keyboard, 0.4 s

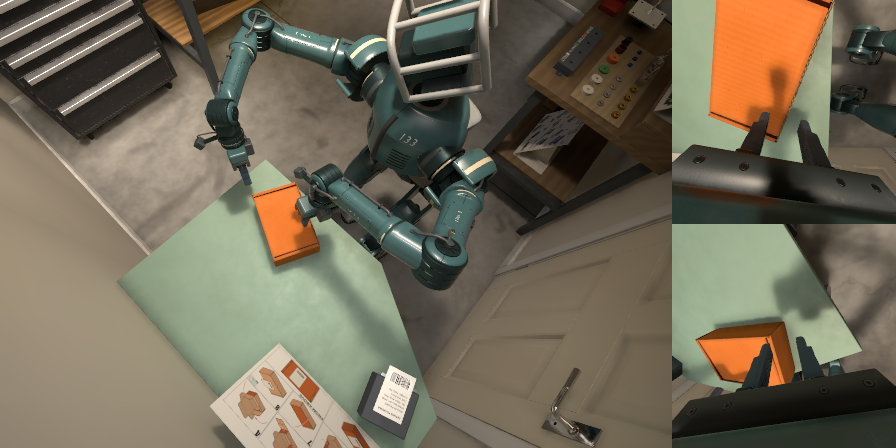R -196 864 454, 13 94 -33, -34 35 87, 34. L 3 861 324, -14 99 -9, 88 17 45, 41. Base. Camera 981, 8 94 34, 100 -8 0

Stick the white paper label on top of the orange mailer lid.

R> d21 r16 s12 i11 j5 L> d53 f3 s80 k7 q8 j7
